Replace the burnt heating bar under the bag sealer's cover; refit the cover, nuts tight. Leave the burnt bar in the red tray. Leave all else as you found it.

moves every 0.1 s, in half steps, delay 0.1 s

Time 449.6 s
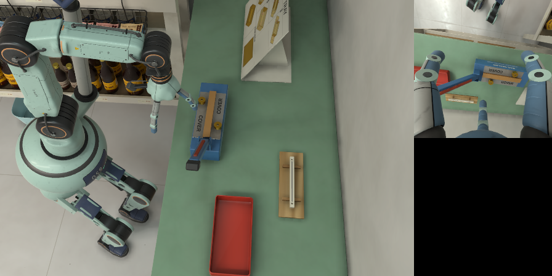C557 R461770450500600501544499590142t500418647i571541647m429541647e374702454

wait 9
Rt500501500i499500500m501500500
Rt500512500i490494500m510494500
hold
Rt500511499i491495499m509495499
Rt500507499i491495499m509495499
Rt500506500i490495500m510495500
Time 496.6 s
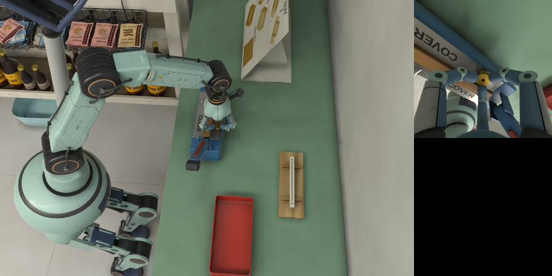C557 R498812463500600500515500401021t500482631i515511632m483508632e424714437

R502500502500392502500m511496493
R502500502500392502500
R502500502500392502500
R502500502500392500500
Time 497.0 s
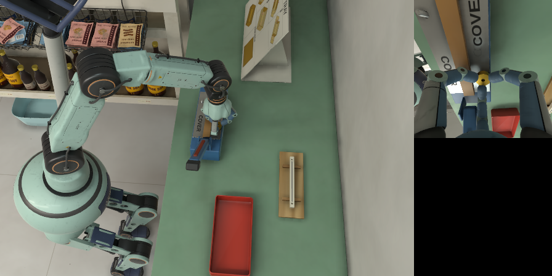C557 R498812463500600500582500442021t500482631i515511632m483508632e424714437

R502500502500392500500
R502500502500392502500
R502500502500392502500
R502500502500392502500
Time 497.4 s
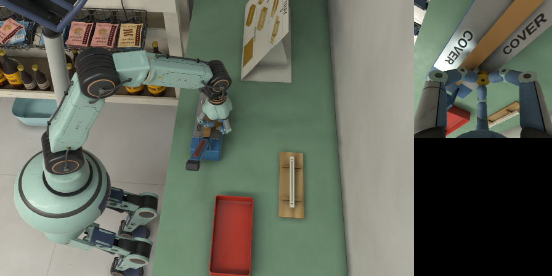C557 R498812463500600500598500519021t500482631i515511632m483507632e424714437

R500500502500390500500
R500500502500390500500i491492493m512497493
R500500502500394502500
R500500502500392502500
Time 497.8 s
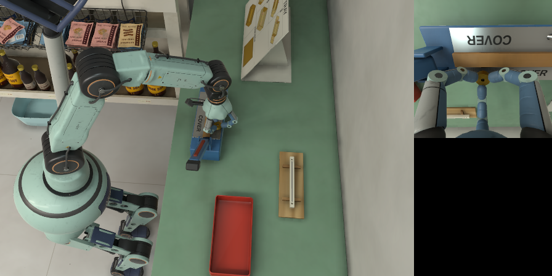C557 R498812463500600500553500585021t500482631i515510632m483507632e423714437

R500500502500392502500
R500500500500392502500
R500500500500390500500
R500500500502392500500
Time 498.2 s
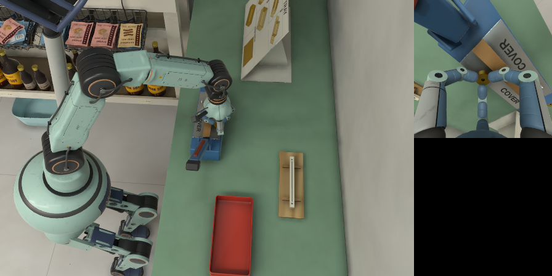C557 R498812463500600500476500597020t500482632i516510632m484508632e424714437

R500500500500392502500
R500500500500392502500
R500500500500392500500
R500500500500392500500
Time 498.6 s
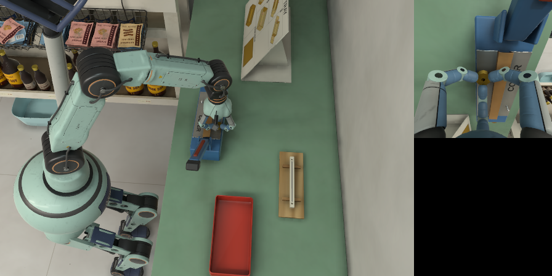C557 R498812463500600500413500549020t500482632i516510633m484508632e424714437

R500500500500400500500
R500500500500436502500
hold
R502500500500496500500t500505497i491494493m508497495
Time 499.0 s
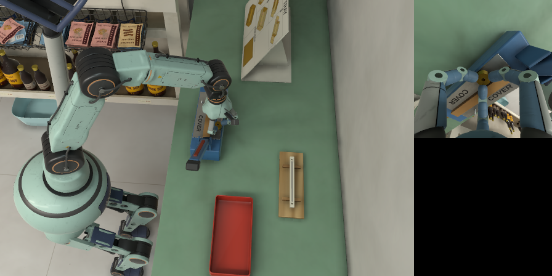C557 R498812463500600500401500484020t500482631i516510633m484508632e424714437

Rt500503498i492495494m507498496
Rt500504498m507497496
R502500498500502500500t500503498i493496495m506498496
R500500498500510500500t500501500i498498499m502499499
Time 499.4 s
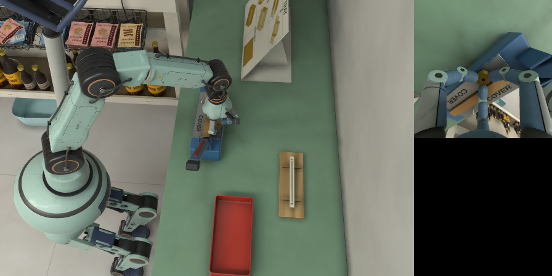C557 R498812463500600500402500483021t500482631i516510633m484509632e424714437

R500500500500524500500t500499500i501500500m499500500
R500500500500558500500t500496500i503502500m497501500
R500502500500594498500t500496500i504503500m496502500
R500502500500610498500i503502500
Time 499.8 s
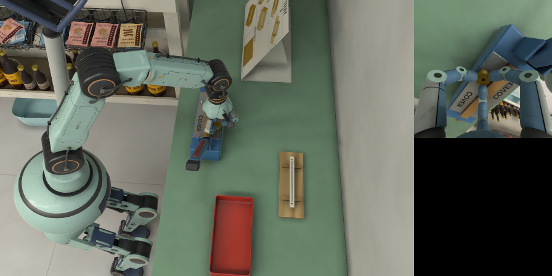C557 R498812463500600500400500505023t500481631i517510633m484509632e424714437

R500500500500612500500
R500500500500612500500t500499501
R500500500500612498500m499501501
R500500500500610498500
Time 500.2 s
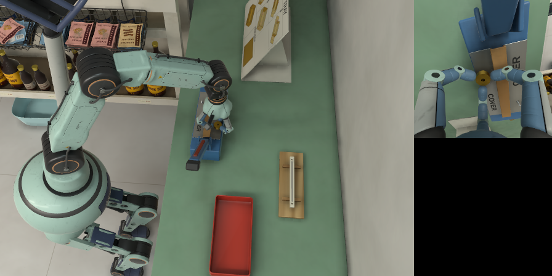C557 R498812463500600500444500583030t500477632i520512633m480511632e424714437

R500500500500612500500
R500500500500612500500
R500500500500610500500
R500500500500610498500
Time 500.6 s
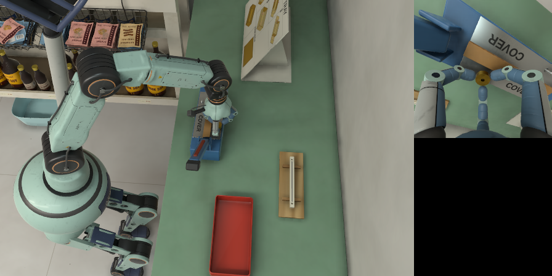C557 R498812463500600500524500597030t500477633i520512633m480511633e424714437

R502502500500612498500
R500500500500610500500
R500500500500612500500
R500500500500614498500
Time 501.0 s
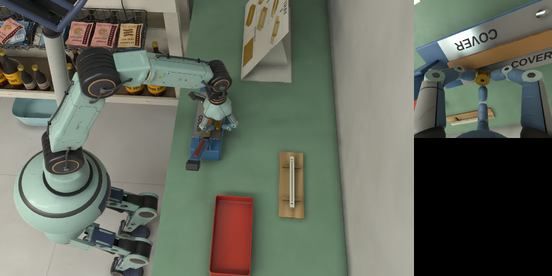C557 R498812463500600500588500547030t500477633i520512633m480511633e424714437

R500500500500610498500
R500500500500610500500
R500500500500610500500
R500500500500612498500
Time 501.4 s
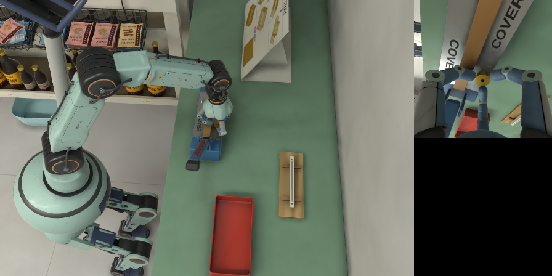C557 R498812463500600500594500466030t500477633i520512633m480511633e424714437

R500500500500610498500
R500500500500610500500
R500502500500612500500
R500502500500612498500
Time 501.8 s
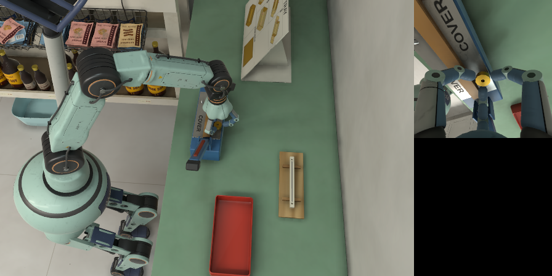C557 R498812463500600500538500407030t500477633i520512633m480511633e424714437

R500500500500612498500
R500498500500612500500
R500500500498612500500
R500502500498612500500
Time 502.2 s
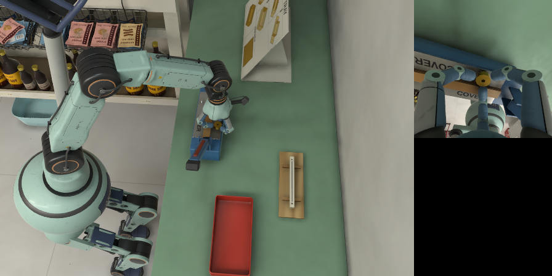C557 R498812463500600500456500410030t500477633i520512633m480511633e424714437

R500500500500604498500
R500500500500566498500
hold
hold
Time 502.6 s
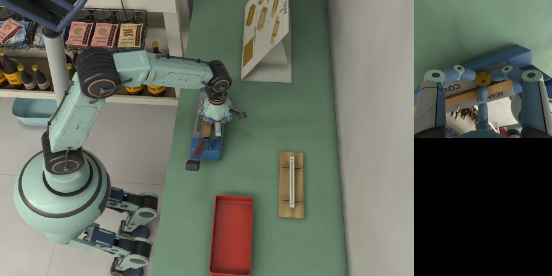C557 R498813463500600500413500451030t500477633i520512633m480511633e424714437

hold
Rt500505500i496497500m505497500
R500500500500496500500
R500500500500490500500t500505500i496497500
R500498500500478500500t500504500i500500499m501500500
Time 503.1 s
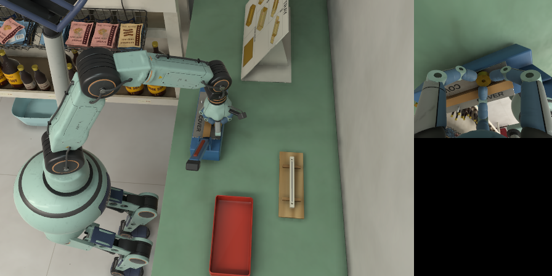C557 R498813463500600500414500450024t500480633i518510633m483510633e424714437

R500500500500444502500t500501498i497498497m504498497
R500500500500408502500t500503497i493496496m508496495
R498500500500392500500t500504496i492495495m510495493
R500498500502388500500t500505497i492495496m510495494
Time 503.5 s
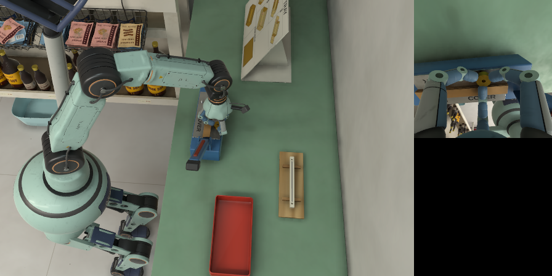C557 R498813463500600500440499420021t500482632i516510632m483509633e424714437

R500500500500388502500m510496494
R500500500500386502500m510497494
R500500500500388502500
R502500500502388500500
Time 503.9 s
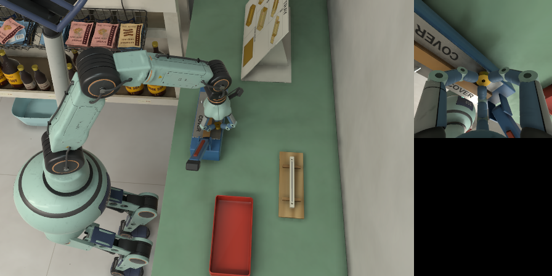C557 R498813463500600500519500402021t500482632i516510632m483508633e424714437

R502500500502388500500
R502500500500388502500
R502500500500388502500
R502500500500386502500
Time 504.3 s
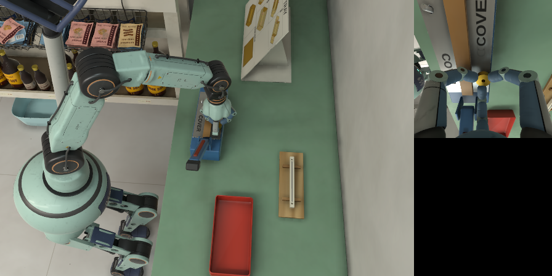C557 R498813463500600500586500449020t500482632i516509632m483508633e424714437

R502500500500390500500m511498493
R502500502500388500500
R502500502500388502500
R502500502500388502500
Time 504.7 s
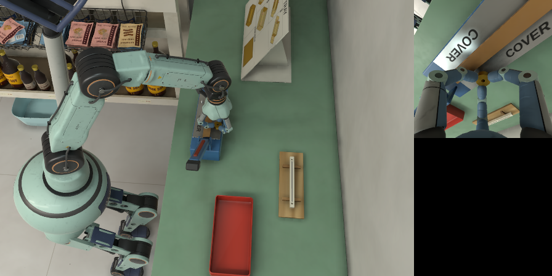C557 R498812463500600500596500530021t500482632i516509632m483507633e423714437

R502500502500390502500
R502500502500388500500
R502500502500386500500
R500500502500388502500
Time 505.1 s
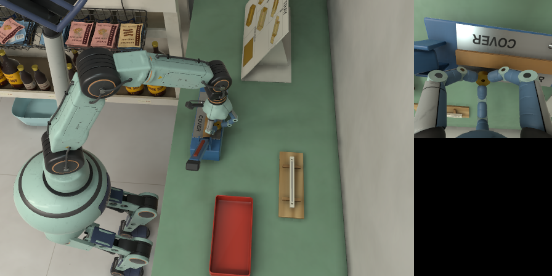C557 R498812463500600500542500591021t500481632i516509632m484507632e424714437

R500500502500388502500
R500500502500390500500
R500500502500388500500
R500500502500388502500
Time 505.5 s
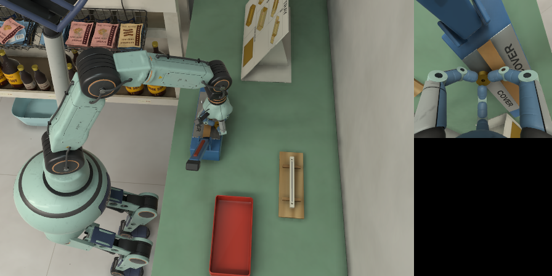C557 R498812463500600500461500592021t500481632i516509632m484508632e424714437

R500500502500388502500
R500500502500388500500
R500500502500388500500
R500500500500396500500
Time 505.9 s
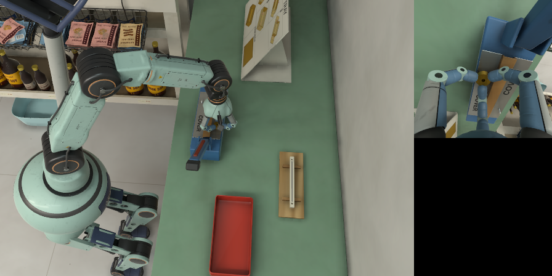C557 R498812463500600500405500532021t500481632i516509632m484508632e424714437

R500500500500436500500
R500500500500476500500
hold
hold
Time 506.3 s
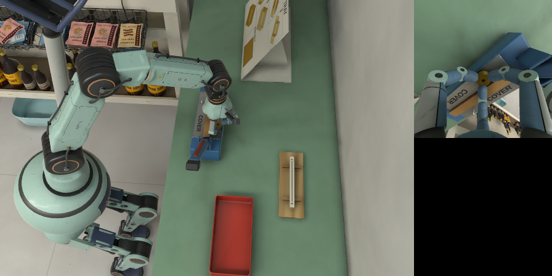C557 R498812463500600500402500482021t500482632i517509632m484508632e424714437

R500500500500510500500t500504498i494496497m508499496
R500500500500526500500t500501499i498499499m503499499
R500500500500560500500t500499500i501501500m499500500
R500500500500594500500t500496500i502502500m496501500
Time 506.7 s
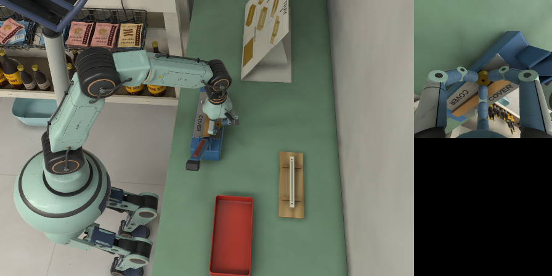C557 R498812463500600500400500491021t500482632i517508632m485509632e424714437

R500502500500608498500t500496500i503503500
R500502500500612498500m497501500
R500500500500610500500i501501500m498501500
R500500500500612500500
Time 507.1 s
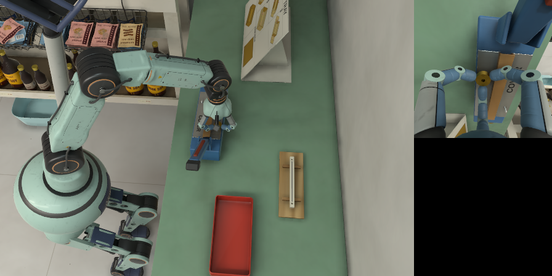C557 R498812463500600500421500562028t500478632i520511633m481510632e424714437

R500500500500612498500t500499501m499501500
R500500500500612498500i500501500
R500500500500610500500m500501500
R500500500500612500500
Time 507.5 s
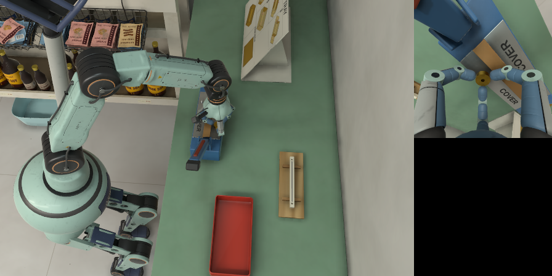C557 R498812463500600500493500600030t500477632i520511633m480511632e424714437

R500500500500612498500
R500500500500614498500
R500500500500612500500
R500500500500610500500
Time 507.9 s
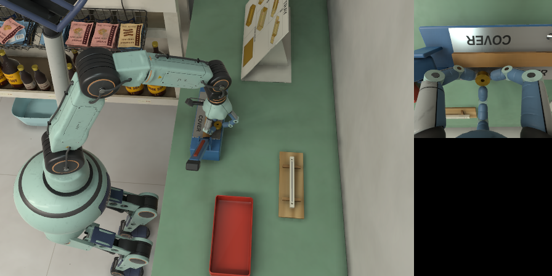C557 R498812463500600500570500572031t500476633i520512633m480511632e423714437

R500500500500610500500
R500500500500612498500
R500500500500614498500
R500500500500610498500
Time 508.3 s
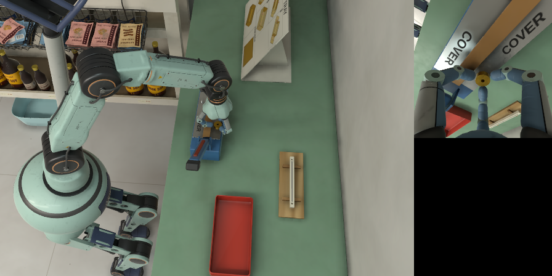C557 R498812463500600500600500496031t500476633i520512633m480511632e424714437

R500500500500612500500
R500500500500612500500
R500502500500612500500
R500502500500612498500
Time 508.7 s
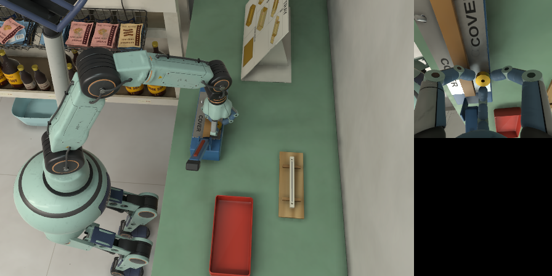C557 R498812463500600500564500423031t500476633i520512633m480511632e424714437

R500500500498612498500
R500498500498612500500
R500500502500610500500
R500502500500612498500
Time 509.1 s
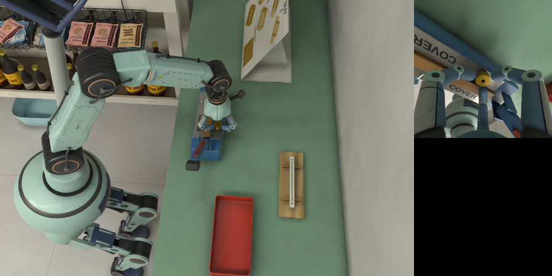C557 R498812463500600500486500401031t500476633i520512633m480511632e424714437

R500500500500610498500
R500500500500602498500
R500500500500566500500
R500500500500524500500
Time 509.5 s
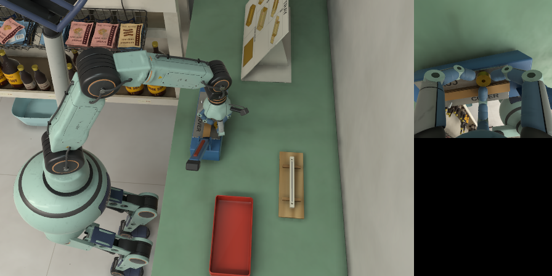C557 R498813463500600500419500442031t500476633i520512633m480511632e424714437

hold
hold
Rt500505500i496497500m504498500
R500500500500496500500
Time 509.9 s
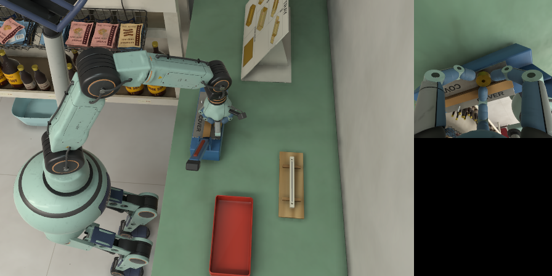C557 R498813463500600500413500451030t500477633i520512633m480511632e424714437

R500500500500490500500t500505500i496497500m504498500
R500500500500478500500t500504500i500500499m504498500
R500500500500444500500t500500499i498499498m502499499
R500500500500408502500t500502497i494496496m505497496
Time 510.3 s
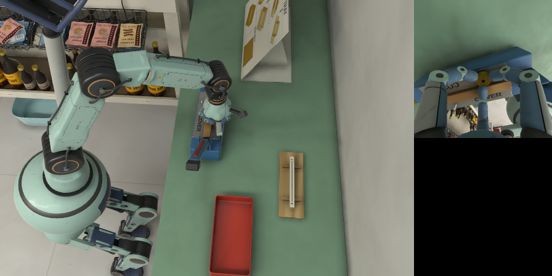C557 R498813463500600500421500439023t500482633i518510633m483510633e424714437

R500500500500392502500t500504496i491495495m508496494
R500500500500388500500t500506496i491495495m509496494
R500500500500390500500t500505497
R500500500500388502500
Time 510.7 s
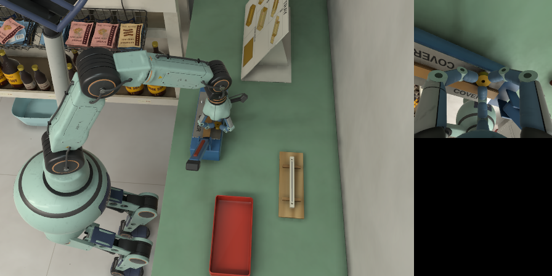C557 R498813463500600500488500401021t500482631i516509632m483508632e424714437

R500500500500388502500
R500500500500390500500i493495496
R500500500502388500500
R500500500500388502500
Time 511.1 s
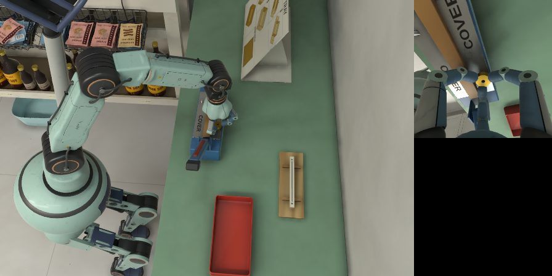C557 R498813463501600500566499425021t500482631i516509632m483508632e424714437

R502500500500390502500
R502500500500388502500
R502500500500388502500
R502500500500388502500
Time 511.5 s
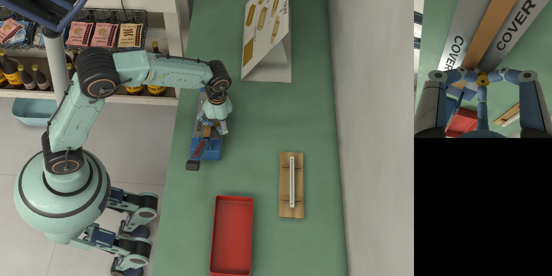C557 R498813463500600500600500498021t500481632i516509632m483508632e424714437

R500500500500386502500
R500500500500388500500
R502500500500388500500
R502500500500388502500
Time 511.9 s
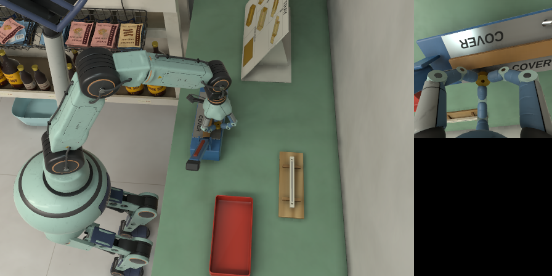C557 R498812463500600500568500573021t500481632i516509632m484508632e423714437

R502500502500388502500m510498495
R502500502500388502500
R500500500500388500500
R500500500500388500500
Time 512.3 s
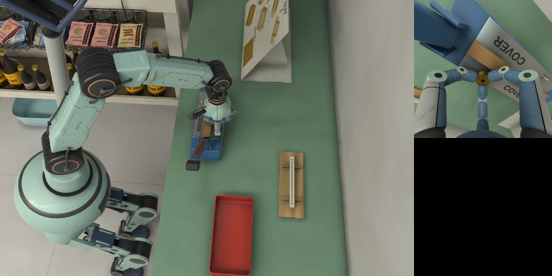C557 R498812463500600500492500600021t500481632i517508632m484508632e424714437

R500500502500388502500
R500500502500386502500
R500500500500388500500
R500500500500390500500
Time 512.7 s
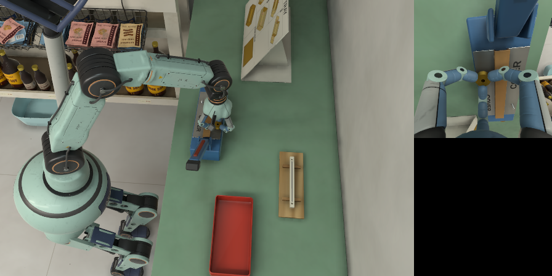C557 R498812463499600500420500560021t500481632i517508632m485508632e424714437

R500500500500386500500
R500500500500396500500
R500500500500436500500
R500500500500478500500
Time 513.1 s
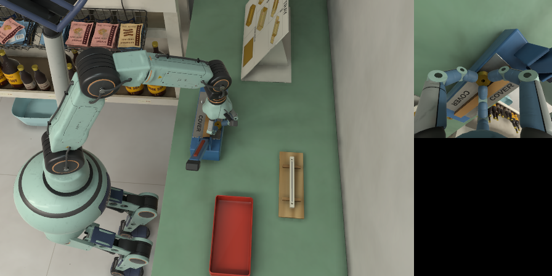C557 R498812463500600500401500487021t500481632i517509632m485509632e424714437

Rt500504498i494497497m507498496
Rt500503499i495497498m506498497
Rt500502499i496498498m504499497
R500500500500508500500t500501499i499499499m502500499
R500500500500524500500t500499500i501501500m499500500
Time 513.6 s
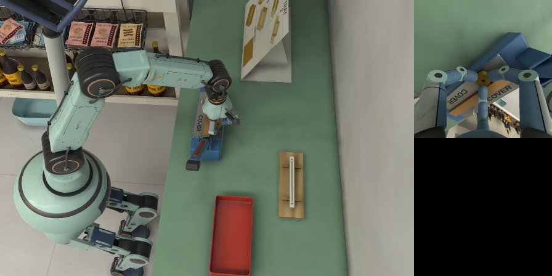C557 R498812463500600500401500484021t500481632i517509632m484509632e423714437

R500500500500558500500t500497500i503502500m497501500
R500500500500592500500t500496500m497501500
R500502500500610498500
R502502500500612498500t500499500
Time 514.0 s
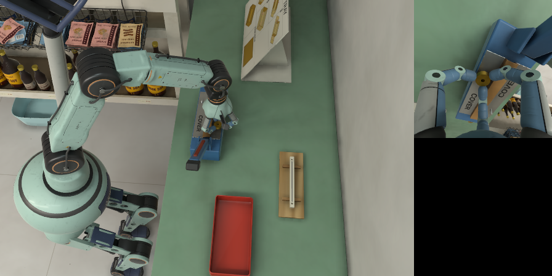C557 R498812463500600500406500534027t500478632i520510632m482510632e424714437

R500500500500612500500i501501500m499501500
R500500500500610500500m499501500
R500500502500612498500t500499500
R500500502500612498500i500501500
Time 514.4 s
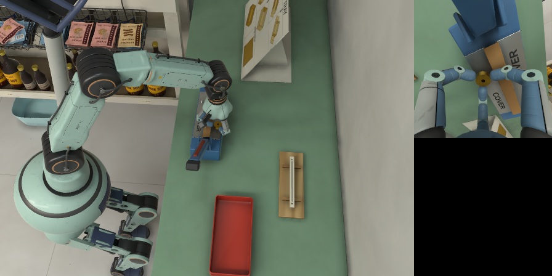C557 R498812463500600500462500593029t500477632i520511632m481511632e424714437

R500500500500612500500
R500500498500612500500
R500500500500610500500
R500500500500612500500
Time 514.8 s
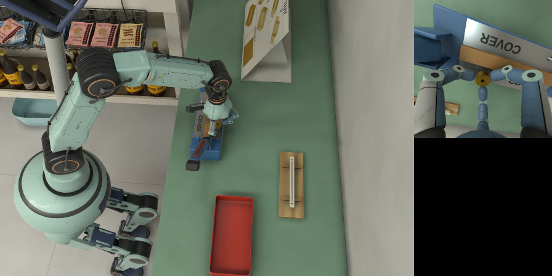C557 R498812463500600500544500590030t500476632i520512632m480511632e424714437

R500500500500612498500
R500500500500612498500
R500500500500614500500
R500500500500612500500
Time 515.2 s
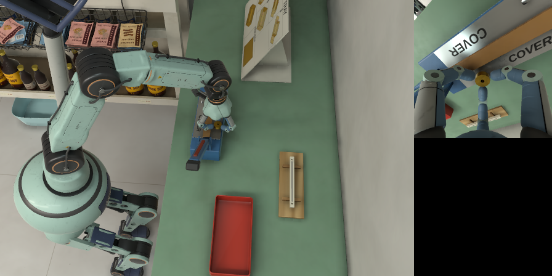C557 R498812463500600500596500528030t500476632i520512632m480511632e424714437

R500502500500612498500
R500500500500612498500
R500500500500610500500
R500500500500610500500
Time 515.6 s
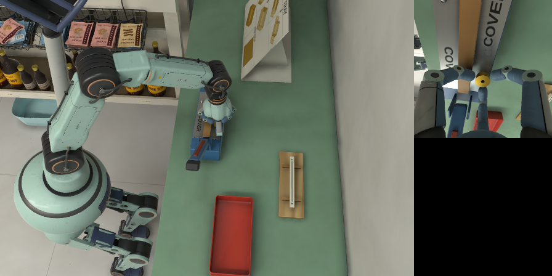C557 R498812463500600500585500447030t500476632i520512632m480511632e424714437

R500500500500610498500
R500500500500612498500
R500500500500610500500
R500500500500612500500
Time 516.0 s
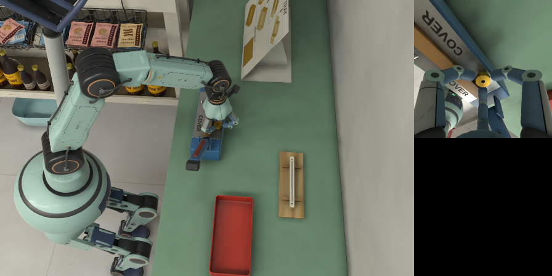C557 R498813463500600500517500402030t500476632i520512632m480511632e424714437

R500500500498610500500
R500500500498612498500
R500502500500610498500
R500500500500604498500
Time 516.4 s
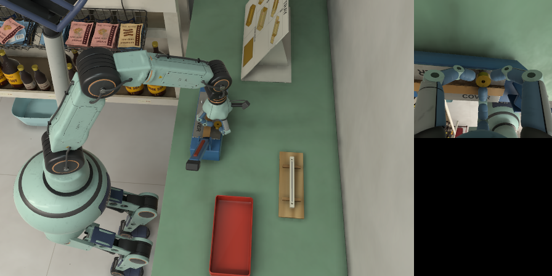C557 R498813463500600500439500421030t500476632i520512632m480511632e424714437

R500500500500566500500
R500500502500524500500
R500500500
hold
